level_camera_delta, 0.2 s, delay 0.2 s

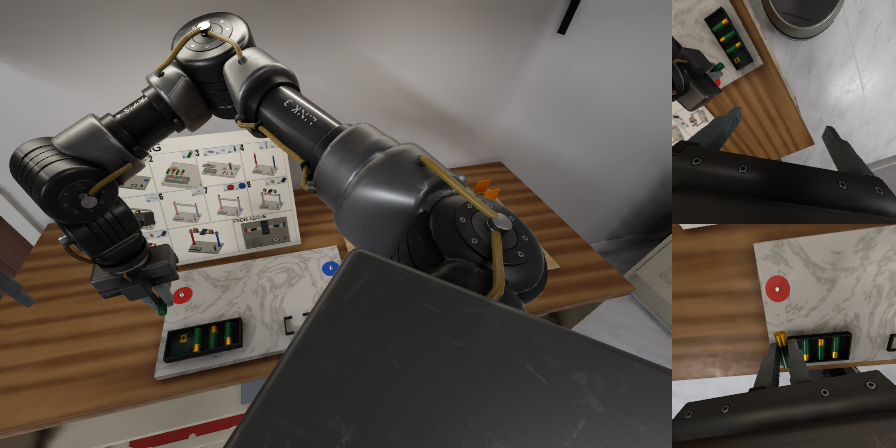R -324 502 297, -1 100 2, 94 0 34, 13. L -419 332 148, 0 100 0, -47 0 -88, 110. Base. Head -62 45. Camera 617, 0 71 70, 100 0 0

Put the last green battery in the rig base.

R518540466499509500487 L500500500 B500500500 E500500
